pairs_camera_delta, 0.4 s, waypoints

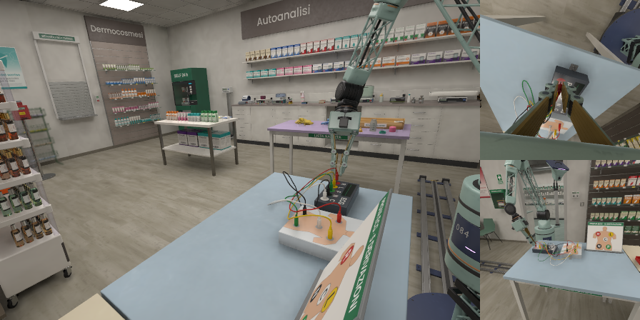R 406 42 979, -18 98 -9, 89 12 -43, 10. Camera 451, -6 -95 -30

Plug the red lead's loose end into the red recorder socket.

position x=+0 y=+6 z=+2 rotation rx=-0.4 ry=-0.5 rz=+0.6 grip=-10
